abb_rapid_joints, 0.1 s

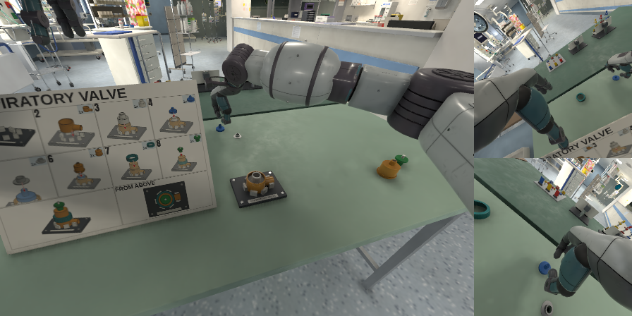R joints 128 39 -88 85 68 -64 41, 935 -145 42, 0 -1 -100, 98 19 0, 16, tips 24 32 133, 25 84 136, 8 54 93. L joints 131 39 -50 99 66 -110 46, 769 190 356, 0 1 -100, -100 0 0, 119, tips 21 14 152, 30 -130 154, 6 -130 154. Torso joints 271. Base. Camera 263 -23 382, 76 -21 -62, -27 -96 0
T_ROB_R: MoveAbsJ [128.4,38.6,-88.4,85.2,67.9,-63.8,40.7], vmax, fine, tool0;
T_ROB_R: g_MoveTo 16.5;
T_ROB_R: Set_thumb [24.4,32.4,133.2];
T_ROB_R: Set_index [25.4,84.2,135.5];
T_ROB_R: Set_middle [8.4,54.3,92.9];
T_ROB_L: MoveAbsJ [130.7,39.1,-49.7,98.9,66.2,-110.3,46.2], vmax, fine, tool0;
T_ROB_L: g_MoveTo 119.0;
T_ROB_L: Set_thumb [21.4,13.5,151.9];
T_ROB_L: Set_index [29.9,-129.6,153.6];
T_ROB_L: Set_middle [5.8,-130.1,154.5];
Set_torso [270.9];
Set_base [0.0,0.0,0.0];

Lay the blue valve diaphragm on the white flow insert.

T_ROB_R: MoveAbsJ [127.4,38.1,-88.5,84.9,66.9,-63.1,41.2], vmax, fine, tool0;
T_ROB_R: g_MoveTo 10.6;
T_ROB_R: Set_thumb [24.4,36.1,133.2];
T_ROB_R: Set_index [26.3,79.8,135.5];
T_ROB_R: Set_middle [8.4,54.2,92.3];
Set_base [-0.1,-0.1,0.0];
